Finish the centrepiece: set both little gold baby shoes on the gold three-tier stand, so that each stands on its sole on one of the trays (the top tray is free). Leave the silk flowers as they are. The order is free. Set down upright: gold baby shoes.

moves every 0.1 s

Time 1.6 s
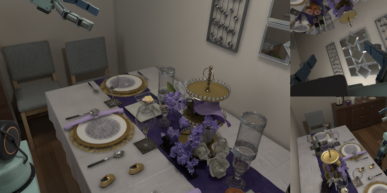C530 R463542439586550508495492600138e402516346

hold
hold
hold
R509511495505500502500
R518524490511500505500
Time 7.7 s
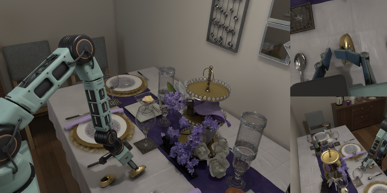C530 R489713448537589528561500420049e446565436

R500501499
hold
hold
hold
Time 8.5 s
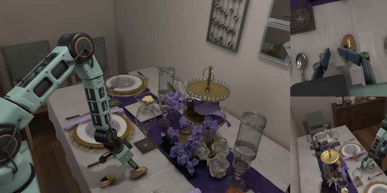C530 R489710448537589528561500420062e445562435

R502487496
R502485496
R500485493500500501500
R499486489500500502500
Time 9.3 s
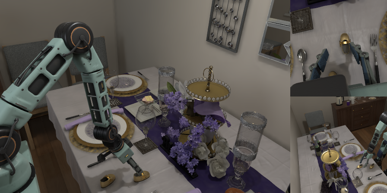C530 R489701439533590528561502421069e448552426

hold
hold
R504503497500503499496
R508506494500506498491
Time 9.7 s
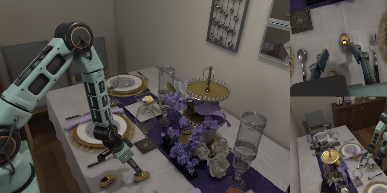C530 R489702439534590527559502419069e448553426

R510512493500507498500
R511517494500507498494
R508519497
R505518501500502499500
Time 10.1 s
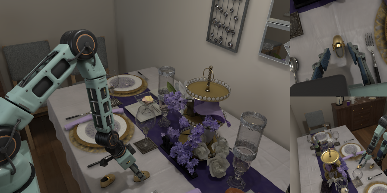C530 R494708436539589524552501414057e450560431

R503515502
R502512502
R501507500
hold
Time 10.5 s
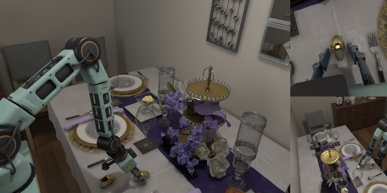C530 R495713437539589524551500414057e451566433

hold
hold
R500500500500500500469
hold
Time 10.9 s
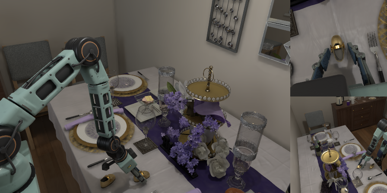C530 R495713437539589524551500414054e451566433

hold
hold
hold
hold
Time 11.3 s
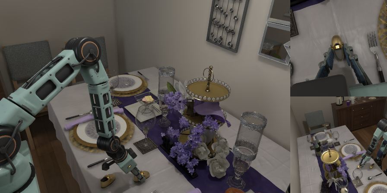C530 R495713437539589524551500414031e451566433

R500491500
R500476501499500501500
R501461500499500501496
R502451500
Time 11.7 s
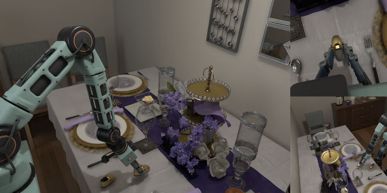C530 R495701437539589523551500414030e448556428

R503446501
R504446502499499501500
R506447502
R507446502
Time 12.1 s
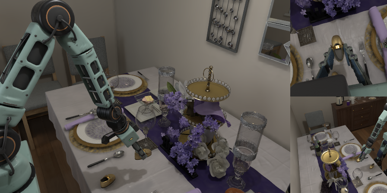C530 R497677438538590522552500414030e440535412

R508447502
R510446503
R511447503
R512446504500499500500
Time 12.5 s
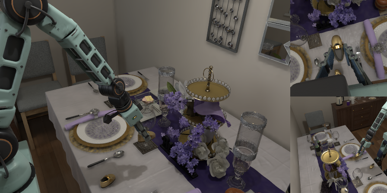C530 R501653439538590522552500414030e432522393

R514448505
R516449506
R521451508
R527455509
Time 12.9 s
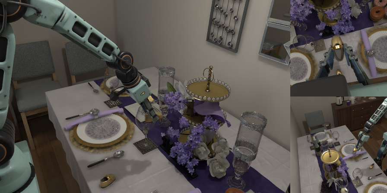C530 R509631442537590523552500415030e426518382

R533460511
R539465513
R544471515501499499500
R548478516
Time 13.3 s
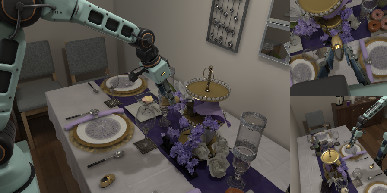C530 R527616447537590523553500415030e433520383

R549484516e535518509
R551488517501500498500
R550492516
R545496515
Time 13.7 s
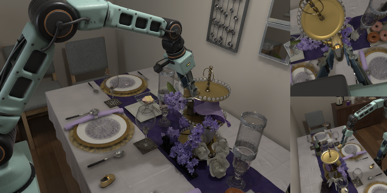C530 R548612455537590523553500415030e449530388

R538498513501500498500
R529499510
R518499506
R508500503
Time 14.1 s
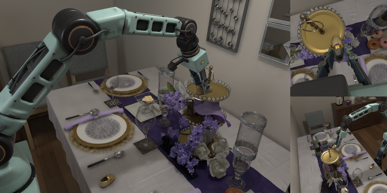C530 R559612458538589524553500415030e459539393

hold
hold
hold
R509502506
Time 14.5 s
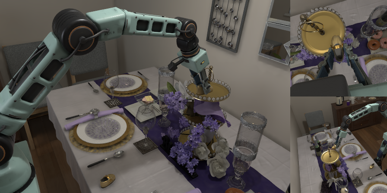C530 R559612458538589524553500415030e459539393

R519504513
R523507517
R522508516501500499500
R517507514
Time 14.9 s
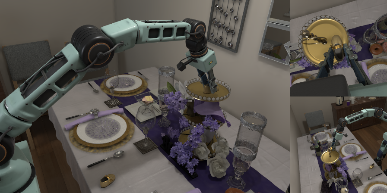C530 R568614465538589524553500415030e467551400

R514509512
R510511511
R506512510
R503511507
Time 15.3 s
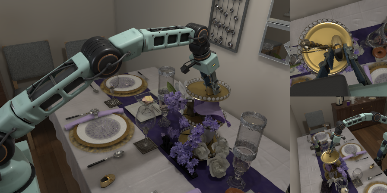C530 R572620470539589525553500415030e471560404

R502510504
R501508502
R500506501
hold
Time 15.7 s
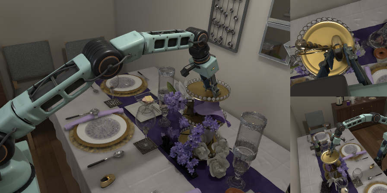C530 R573623471539589525553500415030e472561405

R500501500
hold
hold
R500500500500500500515
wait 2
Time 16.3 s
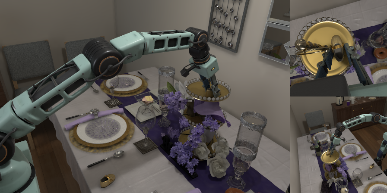C530 R573623471539589525553500415038e472561405

hold
R497493498
R491480494
R480470489
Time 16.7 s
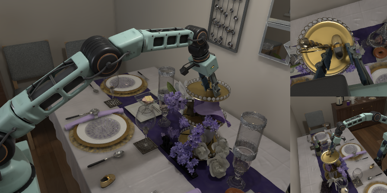C530 R571619470539589525553500415045e470557404

R469469486500499501500
R460477484499498501507
R454489483499498501500
R451497482499498502510
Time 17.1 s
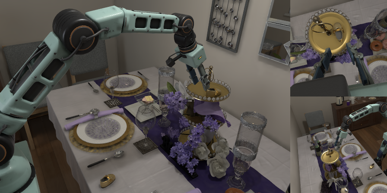C530 R555609463538589526555500417052e457537394

R449500481499497502500
R449501482498497502504
R449504483498497502500
R449510485498497503504
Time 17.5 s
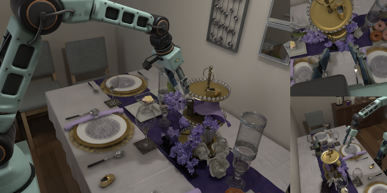C530 R533609455536590526559500419060e439524385

R451515485498497503500
R454522487499496502500
R457528489499496502500
R459533491498496503503
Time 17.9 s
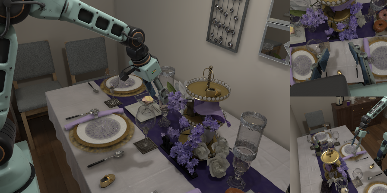C530 R514617450533590527562500422064e427518380

R462537493498496503500
R466540494498496502500
R468543495498496502500
R471544497499497502500
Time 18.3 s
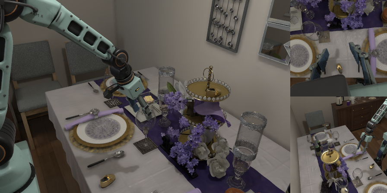C530 R498633446529592526567500426067e425518381

R473546498499497501500
R474546498499496501500
R474546497499496502500
R474547495499496502500
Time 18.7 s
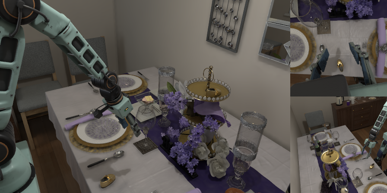C530 R485656445526593526571500430067e431521388

R474547494499497501500
R474546493499497501500
R474544491499497501500
R475544488499497501500
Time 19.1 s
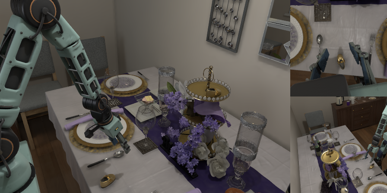C530 R474676442523594526575500433067e436528403

R474544485500497500500e510527542
R476541484500497500500e510530540
R478535483499497500500
R482528484
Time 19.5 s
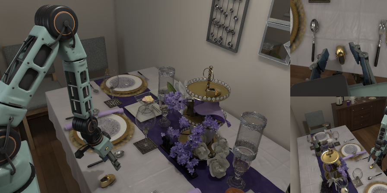C530 R463694435522594527578500437067e440541420

R486522487500499500500
R491514492
R497505496
R499501499
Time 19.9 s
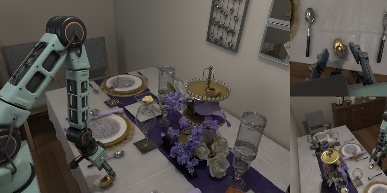C530 R459701431522594527578500438067e443548426

hold
hold
R499510499502500499496
R498519498503500498492
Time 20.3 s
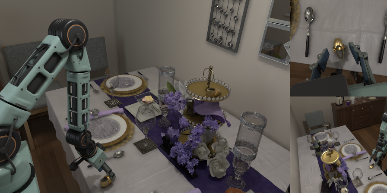C530 R459704431523593529578500438062e444550427

R497523498504500497500
R497520499504501497497
R497517498503501497500
R498513499502500498500
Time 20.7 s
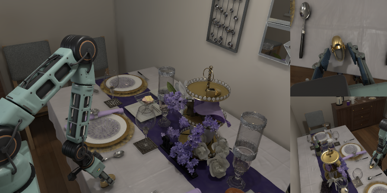C530 R457712430527591533578500437056e448564435

R499507500
R500502500501500500500
R500500499
hold
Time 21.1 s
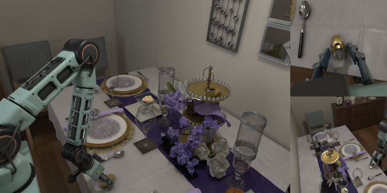C530 R457713430527590534578501437056e449568436

R500500500500500500470
hold
hold
hold
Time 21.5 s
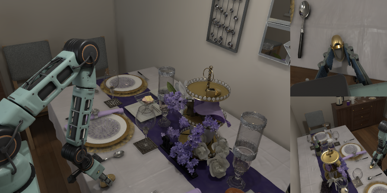C530 R457713430527590534578501437032e449568436

hold
hold
R501497501
R503485503499501501500
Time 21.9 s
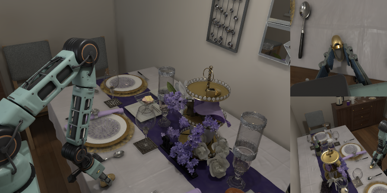C530 R458712430527590534578501437030e449567435

R506472505498502501500
R509460508497502502500
R512454510497502502500
R515451511497503502500
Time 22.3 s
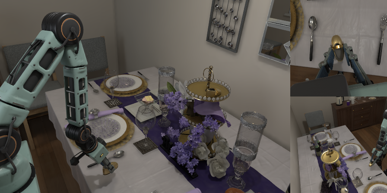C530 R462694434525592529576500434030e441545424

R516451512498503502500
R517453512499503501500
R518453512499503500500
R519453512499503500500
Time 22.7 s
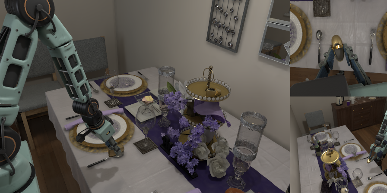C530 R469673439525593526572500431030e430526404

R521454512500503500500
R523455512501503500500
R524456513501503499500
R525455513501503499500
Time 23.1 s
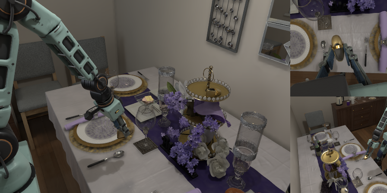C530 R478655444527593526569500428030e424519388

R525457513501503499500
R527458514501503498500
R529459516502504498500
R532461517502504498500
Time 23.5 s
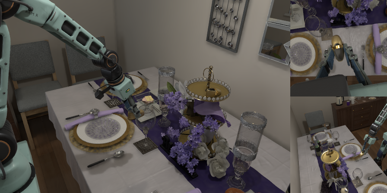C530 R490636450530592526566500424030e421517383

R534465518501503498500
R536469519501503498500
R539471521502504498500
R540476522502504499500
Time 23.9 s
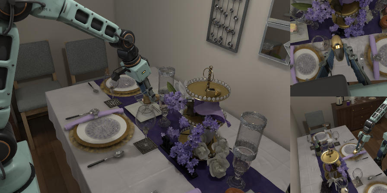C530 R508620460533591525561500421030e426519386

R542479524501503499500
R543484524501503498500
R544487525502503498500
R545489525502503498500
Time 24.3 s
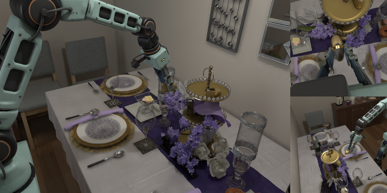C530 R524614469535590525558500418030e438526395

R545492525501503498500
R540496524501503498500
R535497521
R528498516501502499500
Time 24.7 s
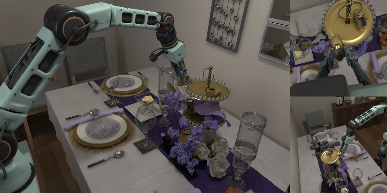C530 R542612480537590524554500416030e451538405

R521499512
R511500507
hold
R500499500
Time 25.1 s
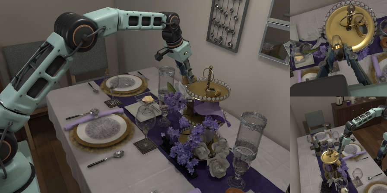C530 R548612483538590524553500415030e455543409

hold
R502501501
R511503506
R520506511
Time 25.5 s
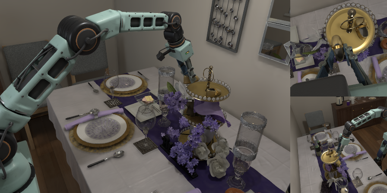C530 R551612484538590524553500415030e457546410

R524510513501500500500
R522510512
R517511506
R514513502
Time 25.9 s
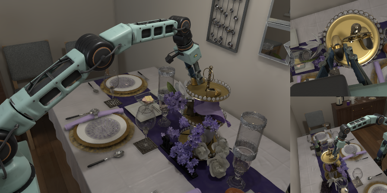C530 R559618488537589525553501415030e464560416

R511513500
R507511500
R503509500
R501507500
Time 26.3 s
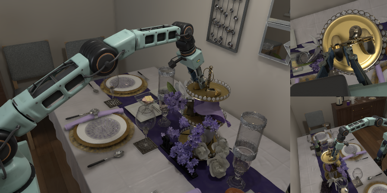C530 R562622488538589525553501415030e467565416

hold
hold
R500501500
hold
R500502500
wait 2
R500502500500500500515
hold
